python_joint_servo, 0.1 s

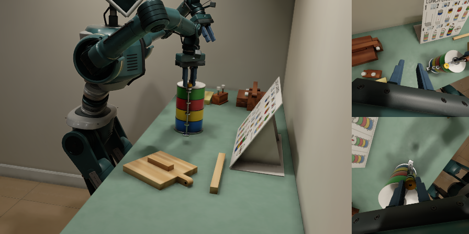R joints 128 23 -110 112 -59 75 128, 364 -49 223, 0 0 -100, -76 -65 0, 25. L joints 117 79 -75 121 -74 87 18, 399 286 361, 52 -30 -80, -50 -87 0, 30. Torso joints 390. Base. Camera 602 -1523 590, -18 93 -32, 98 20 4
right.servo_j([2.227, 0.405, -1.927, 1.947, -1.025, 1.309, 2.229])
right.gripper.move(0.025)
left.servo_j([2.037, 1.376, -1.313, 2.104, -1.287, 1.513, 0.306])
left.gripper.move(0.030)
torso.move(0.390)
base.move(0.000, 0.000, 0.000)

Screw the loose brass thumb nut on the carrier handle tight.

right.servo_j([2.290, 0.369, -2.002, 1.943, -0.977, 1.265, 2.667])
right.gripper.move(0.040)
left.servo_j([2.037, 1.374, -1.313, 2.103, -1.288, 1.513, 0.306])
